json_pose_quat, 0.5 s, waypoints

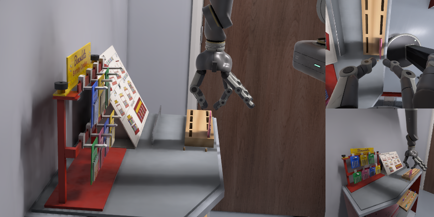R 344 -248 156, -2 -8 -100, -97 23 0, 16, tips 0 -21 176, 30 125 157, 0 18 178, -30 125 157. Base. Camera 775 1270 564, -17 -95 -27, -99 17 4
{"arm": {"position": [0.344, -0.248, 0.156], "rotation": [0.032, 0.619, -0.784, 0.028], "gripper": 0.016, "thumb": [0.000, -0.021, 0.176], "index": [0.030, 0.125, 0.157], "middle": [0.000, 0.018, 0.178], "ring": [-0.030, 0.125, 0.157]}, "base": [0.000, 0.000, 0.000]}

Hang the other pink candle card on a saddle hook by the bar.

{"arm": {"position": [0.343, -0.248, 0.145], "rotation": [0.031, 0.617, -0.785, 0.032]}}
